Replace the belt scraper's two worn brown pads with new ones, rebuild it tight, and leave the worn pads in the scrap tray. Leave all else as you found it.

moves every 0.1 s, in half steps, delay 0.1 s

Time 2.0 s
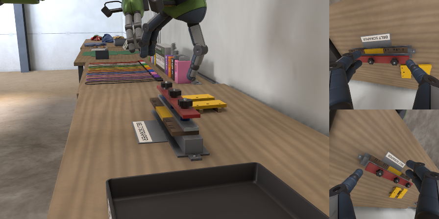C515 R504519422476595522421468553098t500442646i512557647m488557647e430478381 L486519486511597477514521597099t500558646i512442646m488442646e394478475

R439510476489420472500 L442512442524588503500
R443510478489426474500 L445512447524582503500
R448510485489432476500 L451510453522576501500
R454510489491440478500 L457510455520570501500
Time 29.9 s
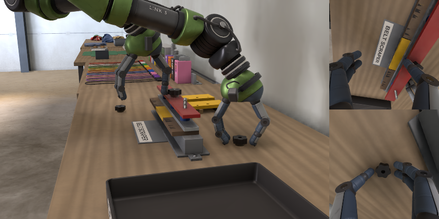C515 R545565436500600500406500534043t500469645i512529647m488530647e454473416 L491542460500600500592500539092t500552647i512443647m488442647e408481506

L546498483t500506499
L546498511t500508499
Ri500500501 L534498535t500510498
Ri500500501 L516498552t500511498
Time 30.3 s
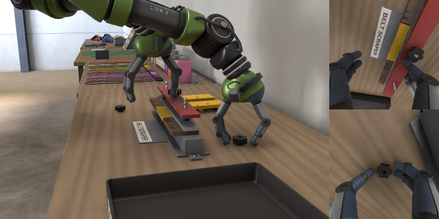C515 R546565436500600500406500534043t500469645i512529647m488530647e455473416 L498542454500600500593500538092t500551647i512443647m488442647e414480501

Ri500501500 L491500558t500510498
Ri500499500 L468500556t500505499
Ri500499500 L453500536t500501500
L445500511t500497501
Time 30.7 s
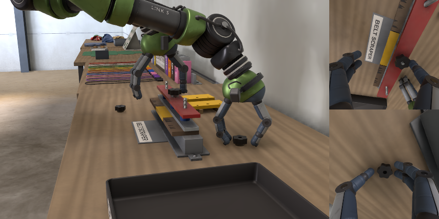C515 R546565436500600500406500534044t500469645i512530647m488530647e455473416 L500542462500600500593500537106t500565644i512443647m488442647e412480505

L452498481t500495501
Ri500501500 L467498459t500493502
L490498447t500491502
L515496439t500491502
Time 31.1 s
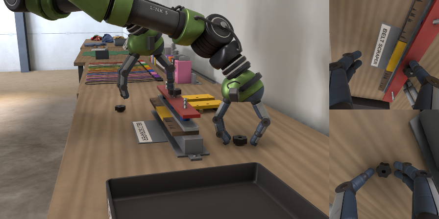C515 R546565436500600500406500534043t500469645i512529647m488530647e454473416 L492542463500600501592500539106t500565644i512443647m488442647e407481508

Ri500502500m500501500 L538496443
Ri500501500 L556500467
L555500499t500506499
L541498530t500509499
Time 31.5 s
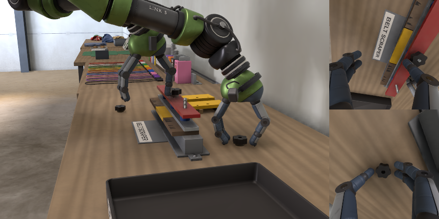C515 R546565436500600500406500534045t500469645i512531647m488530647e455473416 L495542455500600500592500539091t500550647i512443647m488442647e412480502

Ri500499500m500499500 L520498549t500510498
L497498559t500509498
Ri500498500 L472500555t500505499
L456498540
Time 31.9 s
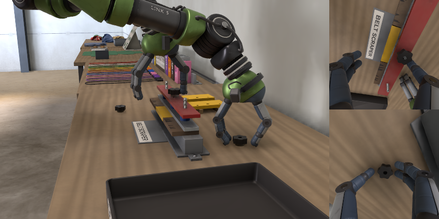C515 R546565435500600500406500534044t500469645i512531647m488530647e454473416 L501542459500600500593500537103t500562645i512443647m488442647e414480503

L448500514t500498501
L449500488t500495501
L464498463t500493501
L484498448t500491502
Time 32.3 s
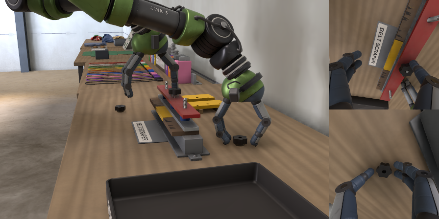C515 R546565436500600500406500534043t500469645i512529646m488529646e454474416 L494542464500600500592500538108t500567644i512443647m488442647e407481508

Rm500501500 L509496440t500490502
L535496440t500493502
Ri500501500 L551500462
L556500493t500505500
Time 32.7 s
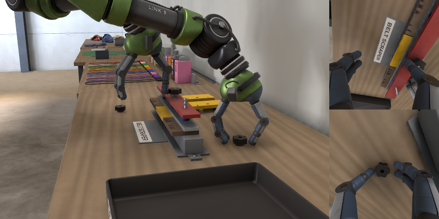C515 R545565436500600500406500534044t500469645i512529646m488530647e454473416 L492541457500600500592500540093t500552646i512443647m488442647e410480504

L549500527t500508499
L537498553t500509498
L523498557t500509498
L509498543t500507498
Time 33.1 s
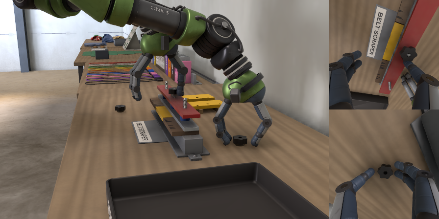C515 R546565435500600501406500534044t500470645i512531646m488530646e455473416 L502541457500600500593500537097t500556646i512443647m488442647e415479502

Lt500502500
Lt500499500
R498500498
hold
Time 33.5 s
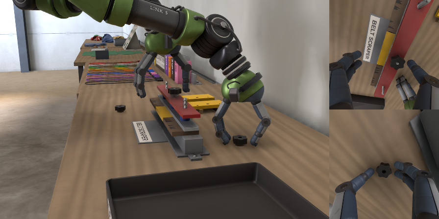C515 R546565436500600500406500534044t500469645i512530646m488530646e454474416 L503541463500600500593500538102t500561645i512443647m488442647e414480503

hold
L481500521
L463500536
L445500525
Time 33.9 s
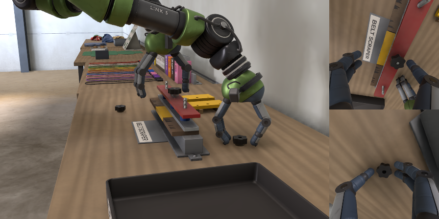C515 R546565436500600500406500534044t500469645i512530646m488530646e454474416 L503541463500600500593500538101t500560645i512443647m488442647e414480504

L441498495
Ri500499501 L448498468
L464500455
L488498447t500497501
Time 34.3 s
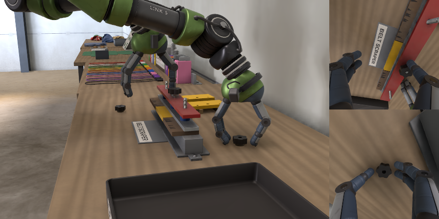C515 R546565436500600500406500534044t500469645i512530646m488530646e454474416 L493541465500600500592500538103t500562645i512443647m488442647e407481508

L509498442
Ri500501500 L534498444t500498501
L548500460
Ri500501500 L551500490t500506500
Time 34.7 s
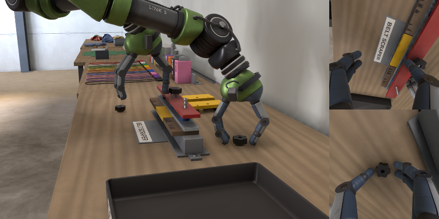C515 R545564436500600500406500534044t500469645i512529647m488530646e455473416 L492541457500600500592500539095t500554646i512443647m488442647e410480504

L548498519t500508499
L538498545t500505499
L527498556t500503499
Ri500499500 L524500549500508498500
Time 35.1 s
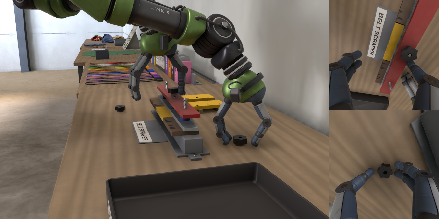C515 R546565435500600500406500534044t500469645i512531647m488530646e455473416 L501541457500600500593500538101t500560646i512443647m488442647e415479502

L523500533500516498500t500499500
L525500518500522500500
L526500512500522500500t500498500
L528502510500522500500
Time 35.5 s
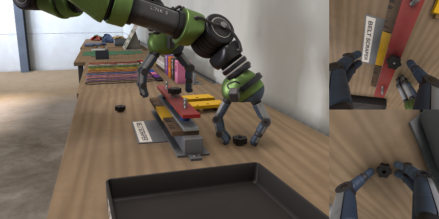C515 R546565436500600500406500534044t500469645i512529647m488530646e454473416 L505541464500600500595500531101t500560645i512443647m488442647e415480504

L526502508500522498500t500496500i500504500m500504500
L519500507500516498500t500488500i500512500m500512500
Lt500487500i500512500
Lt500488500i500512500m500512500
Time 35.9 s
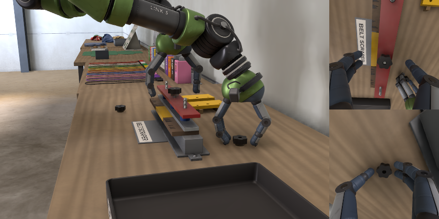C515 R546565436500600500406500534044t500469645i512530647m488530646e454473416 L510542465500600500598500519092t500555645i512447647m488446647e417479503

Ri500501500 Lt500488500i500512500m500512500
Lt500488500i500512500m500512500
Lt500488500i500512500m500512500
Lt500488500i500512500m500512500
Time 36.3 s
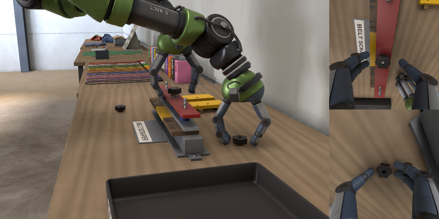C515 R546565436500600500406500534044t500469645i512530647m488530646e454473416 L510542465500600500598500518062t500540645i512462647m488461647e417479504

Lt500488500i500512500m500512500
Lt500488500i500512500m500512500
Lt500497499i500502499m500503499
Lt500489497i500509498m500509498
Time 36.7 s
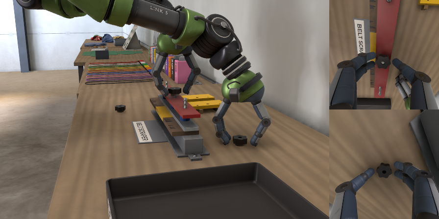C515 R546565436500600500406500534044t500469645i512530646m488530646e454474416 L510542465500600500598500518034t500525645i512475647m488474647e417479504

Lt500498500i500502500m500502500
Lt500489497i500509498m500509498
Lt500481493i500516495m500516495
Lt500475488i500521492m500521492
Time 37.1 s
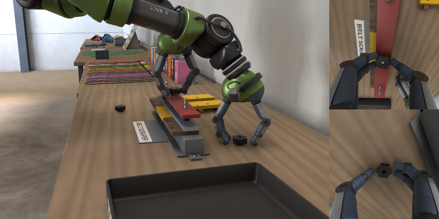C515 R546565436500600500406500534044t500469645i512530646m488530646e454474416 L510542465500600500598500518027t500522645i512478646m488478646e417479504

Lt500477489
hold
Lt500478491
Lt500479491
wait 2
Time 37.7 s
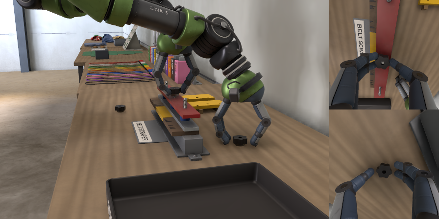C515 R546565436500600500406500534044t500469645i512530647m488530646e454474416 L510542465500600500598500518023t500519644i512479646m488479646e417479504

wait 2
Ri500502501
hold
L498500500500498500500
L498498500500484500500
L498498500500466500500
L496498499500430500500
L498498498500398502500
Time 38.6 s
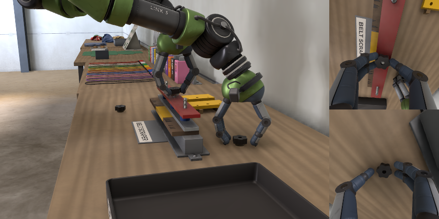C515 R546565436500600500406500534044t500469645i512530647m488530646e454473416 L510542465500600500597500525023t500519644i512479646m488479646e418479503

L498498498500376500500
L498496498500368500500
Ri500502500 L498496498502366500500
L500496498502370500500
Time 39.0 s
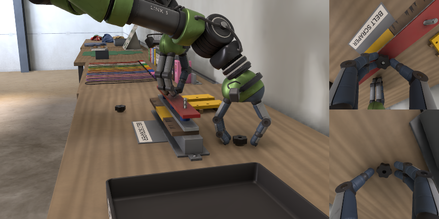C515 R546565436500600500406500534044t500469645i512530647m488530646e454473416 L510542466500600499554501584023t500519644i512480646m488479646e426476497

L500494498502392502500
L500490498500424502500
L502478498500458500500
L502462498
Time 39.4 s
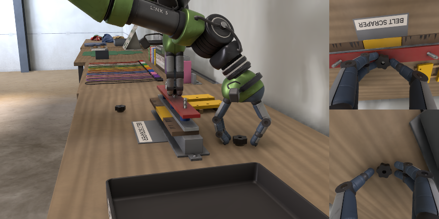C515 R546565436500600500406500534044t500469645i512530646m488530646e454474416 L510541466500600500498500600023t500520644i512480646m488479646e436472491

L502444498500500500500
L504434499500510500500
L516448510500524502500
L530470522500536500500
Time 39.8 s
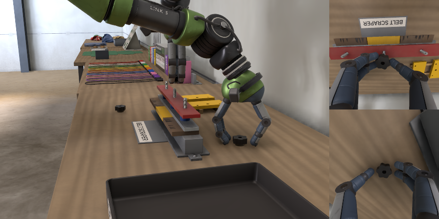C515 R546565436500600500406500534044t500469645i512531646m488530646e454474416 L510534465500600501495500600023t500519644i512480646m488479646e437471491

L539492528500544500500
L539502528500546500500
Ri500500501 L537506527500546500500
L536506525500546500500
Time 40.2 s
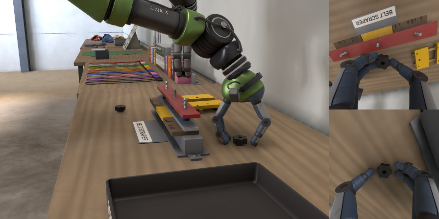C515 R546565436500600500406500534044t500469645i512531646m488530646e454474416 L516530469500600500518500598023t500519644i512480646m488479646e437471493

L536506525500546498500
L536506525500546498500
L535508527500546498500
L534512525500546500500t500479492m500519493
